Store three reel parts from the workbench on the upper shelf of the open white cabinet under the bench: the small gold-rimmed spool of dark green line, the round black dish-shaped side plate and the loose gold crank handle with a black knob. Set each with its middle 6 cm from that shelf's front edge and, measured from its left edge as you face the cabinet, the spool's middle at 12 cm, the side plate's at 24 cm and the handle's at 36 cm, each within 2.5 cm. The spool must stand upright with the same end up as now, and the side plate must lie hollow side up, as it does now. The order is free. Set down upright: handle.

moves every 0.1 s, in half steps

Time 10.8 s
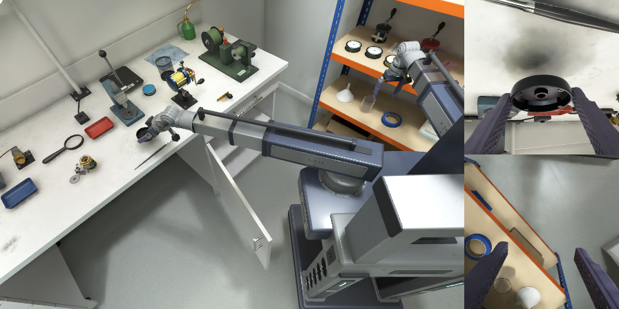C554 R660720482500600500400500501080e660657457 L389698425429565526466500406071e454657401

L601486467
L607494467
L607496478501502501500
L607494492501502501500
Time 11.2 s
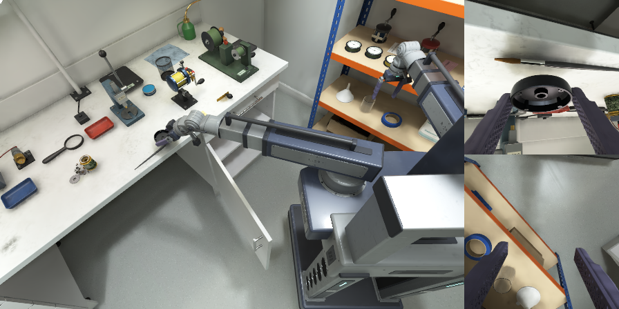C554 R660720482500600500400500501080e660657457 L411697419427563527465500406071e477657393

L605492518501504504500
L598488539502504507500
L589486561502506507500
L582486576504508507500
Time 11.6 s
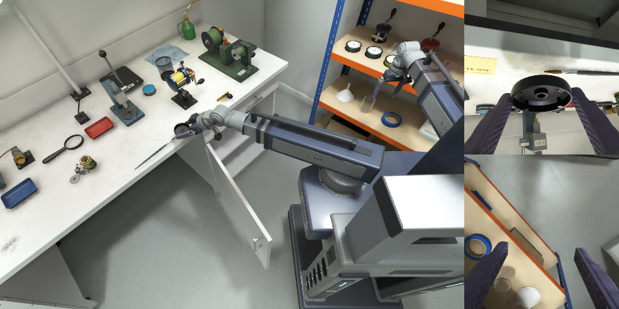C554 R660720482500600500400500501080e660657457 L431694427426560530462499407071e497657396

L575486584503508506500
L574488585503508506500
L572492586501510504500
L571496588501510501500
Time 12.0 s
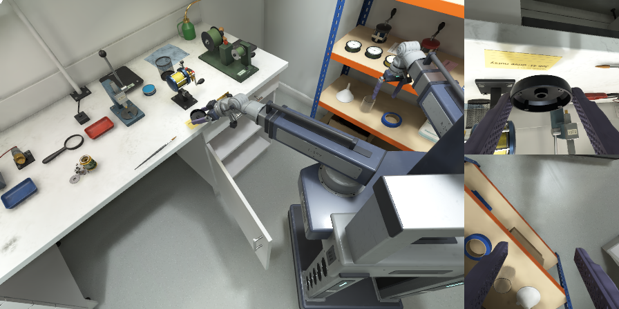C554 R660720482500600500400500501080e660657457 L446693445426557535457499410071e511657406

L571498588501508501500
L572498586500508500500
L576498582500510500500
L582500579501510499500
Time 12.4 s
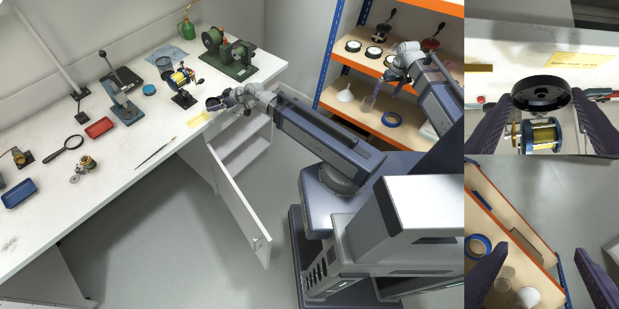C554 R660720482500600500400500501080e660657457 L462693462428557540452499413071e522657417

L588504573500510497500
L590508568499508496500
L594518555496508490500
L600530544493508485500
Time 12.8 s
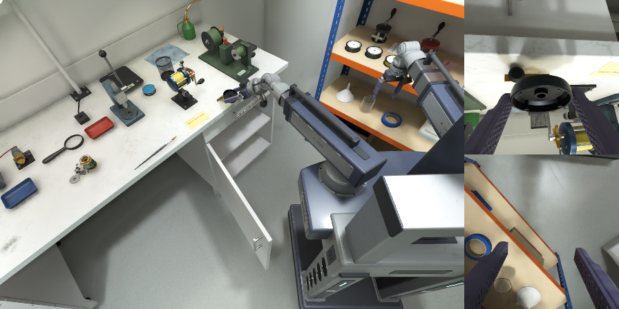C554 R660720482500600500400500501080e660657457 L482695474433561542447500415071e534657426

L604538531488508480500
L604542522485508478500
L596540512485506478500
L584534508488504480500
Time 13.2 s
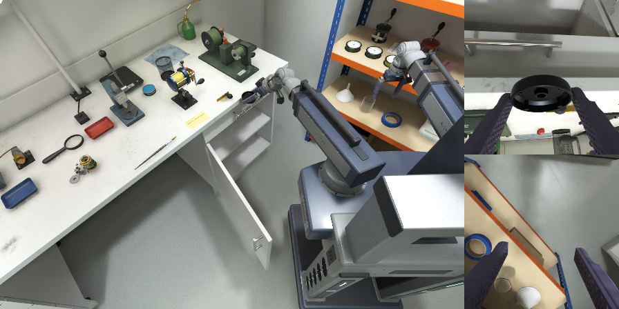C554 R660720482500600500400500501080e660657457 L502703478445574538443500418071e545657431

L565524505490504485500
L542516502494504489500
L520508500
hold
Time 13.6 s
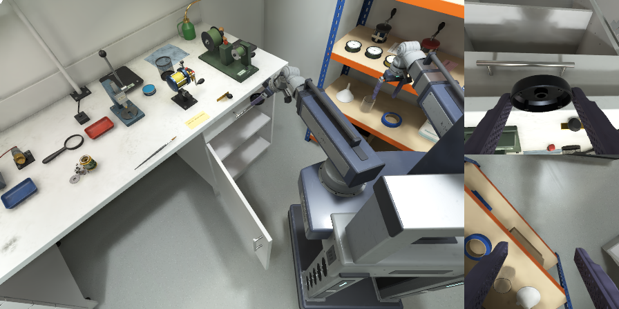C554 R660720482500600500400500501080e660657457 L510706478450579536441500419071e549657432

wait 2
R500502500 L500500500
R500506500 L500504500
R500512500e500514500 L500510500e501514501
R500518500e500520500 L500518500e501520501
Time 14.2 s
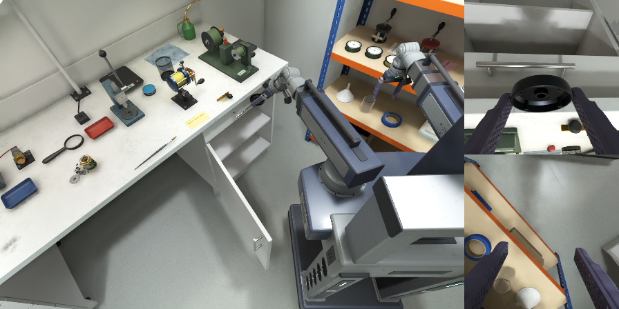C554 R660721482500600500400500501080e660658457 L510708478450579536441500419071e549658432

R500526500e500526500 L500526500e501526501
R500532500e500534500 L500532500e501534501
R501538499e500540500 L500538500e501540501
R501544499e500542500 L500544500e500542503
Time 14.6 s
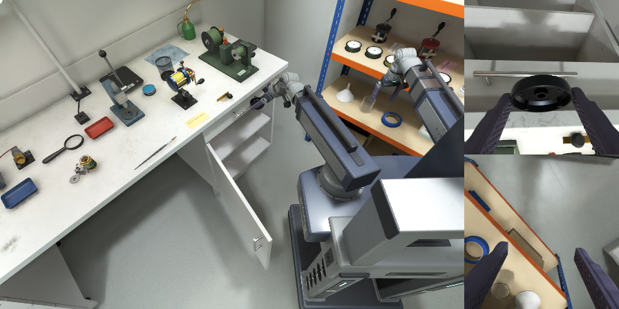C554 R660728482500600500400500501080e660665457 L510714478450579536441500419071e549665432

R500550500e500546500 L501550499e499546504
R500556500e500546500 L501556499e496546504
R500558500e500546500 L500556500e496546507
R500558500e500546500 L500554500e497546506
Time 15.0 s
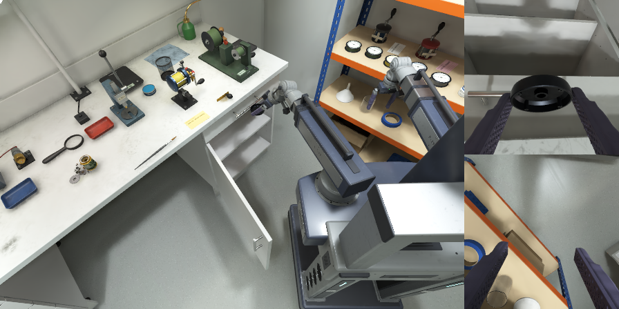C554 R660738482500600500400500501080e660675456 L510725478451580536441500419071e548675433

R500558500e500546500 L500552500e499546504
R500556500e500546500 L500550500e500546503
R500558500e500546500 L500552500e500546503
R500558500e500546500 L501552499e500546503
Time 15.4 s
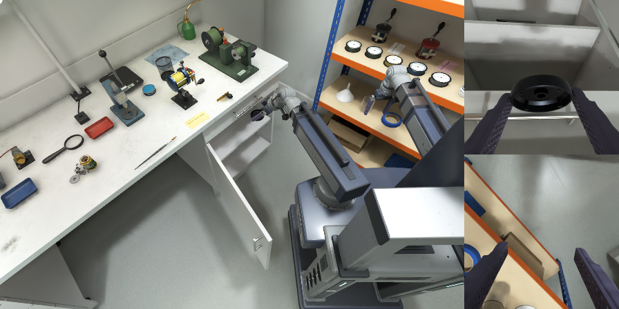C554 R660748482500600500400500501080e660685457 L510735479451580535441500419071e548685433

R501558499e500546500 L501552499e500546503
R501558499e501546499 L500552500e500546503
R500558500e500546500 L500552500e500546503
R500558500e500546500 L500552500e500546503
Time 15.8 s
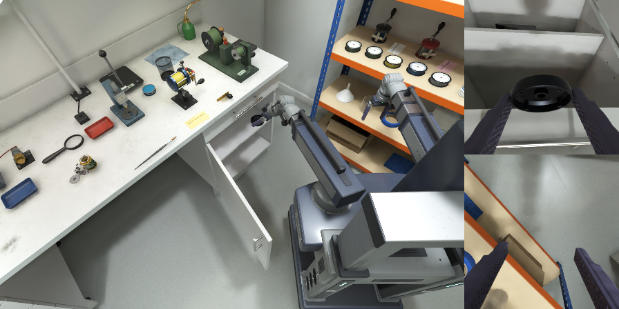C554 R660758482500600500400500501080e660695456 L510745478451580535441500419071e548695433

R500560500e500546500 L500554500e500546503
R500560500e500546500 L500554500e499546504
R500558500e500546500 L500550500e501546501
R500558500e500546500 L501550499e501546501
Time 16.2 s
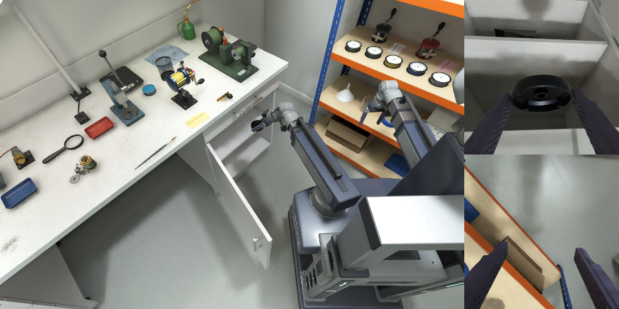C554 R660768482500600500400500501080e660705457 L510755479451580535441500419071e548705433

R500558500e500546500 L501552499e500546503
R500560500e500546500 L500554500e499546504
R500560500e500546500 L500554500e499546504
R501560499e500546500 L500552500e500546503
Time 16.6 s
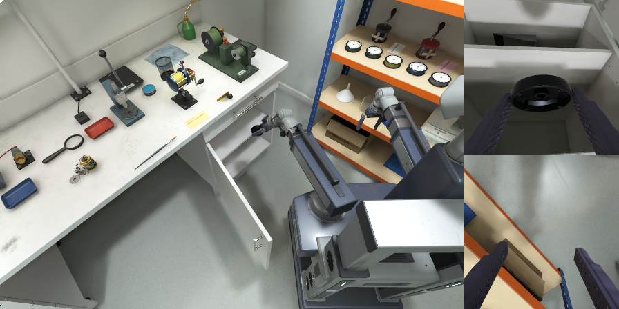C554 R660778482500600500400500501080e660715457 L510765478451580535441500419071e548715433

R501558499e500546500 L500552500e500546503
R500558500e500546500 L500552500e500546503
R500558500e500546500 L500552500e500546503
R500556500e500546500 L500550500e501546501
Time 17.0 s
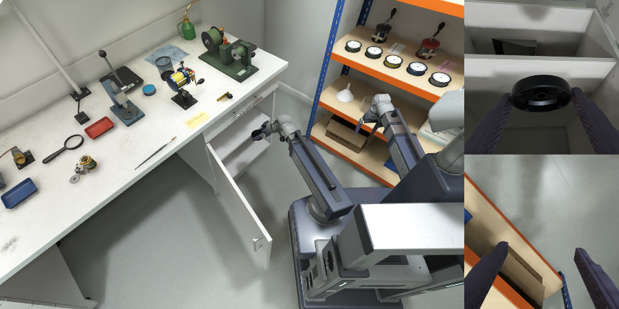C554 R660788482500600500400500501080e660725456 L510775478451580535441500419071e548725433

R500558500e500546500 L500552500e500546503
R500558500e500546500 L501552499e500546503
R500558500e500546500 L501552499e500546503
R500558500e500546500 L500552500e500546503
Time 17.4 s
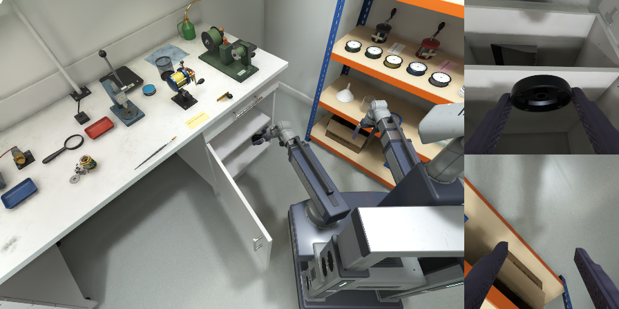C554 R660798482500600500400500501080e660735456 L510785478451580535441500419071e548735433

R500558500e500546500 L500552500e500546503
R500556500e500546500 L500550500e500546503
R500558500e500546500 L500552500e500546503
R500558500e500546500 L500552500e500546503
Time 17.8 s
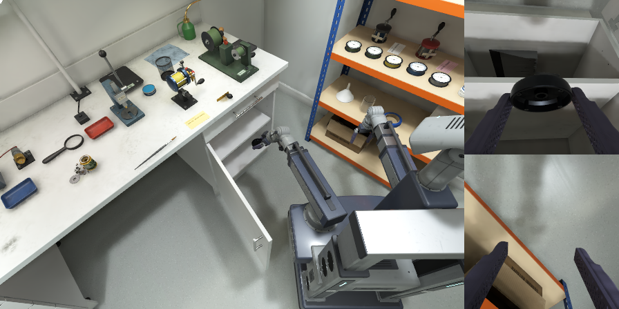C554 R660808482500600500400500501080e660745457 L510795478451580535441500419071e548745433

R500554500e500546500 L500548500e501546501
R500548500e500546500 L501542499e504546499
R501538499e500540500 L501534499e506540497
R501526499e500528500 L500524500e503528500
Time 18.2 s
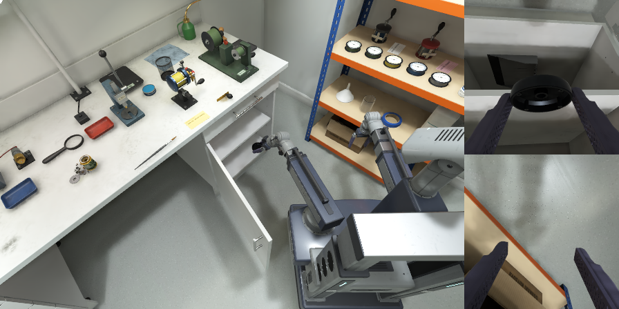C554 R660817482500600500400500501080e660755457 L510804478450579536441500419071e549755432

R500516500e500518500 L500514500e500518503
R500508500e500510500 L500508500e500510503
R500502500
hold
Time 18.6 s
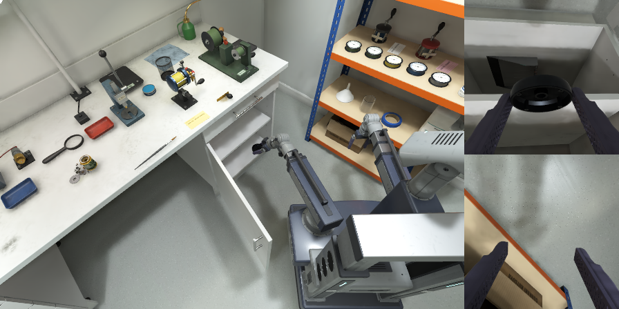C554 R660820482500600500400500501080e660757456 L510806478450579536441500419071e549757432

hold
hold
R500506500e500508500 L500506500e501508501
R500520500e500522500 L500520500e501522501
R500538500e500536500 L500538500e500536503
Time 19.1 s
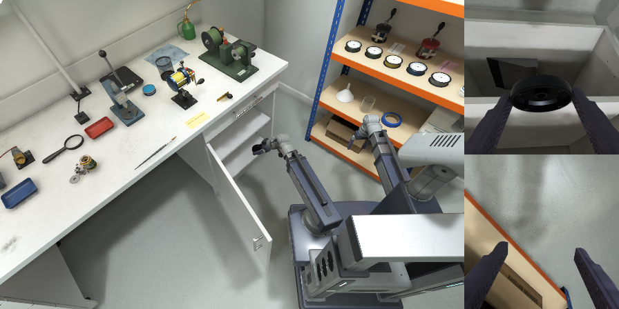C554 R660823482500600500400500501080e660759457 L510809478450579536441500419071e549759432

R500548500e500546500 L500548500e499546504
R500552500e500548500 L500550500e499548504
R500546500e500546500 L500546500e501546501
R500534500e500536500 L500532500e503536500
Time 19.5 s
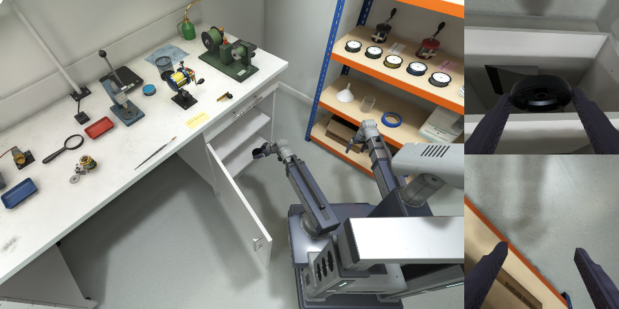C554 R660832482500600500400500501080e660769457 L510819478450579536441500419071e549769432

L500514500
hold
hold
hold
hold
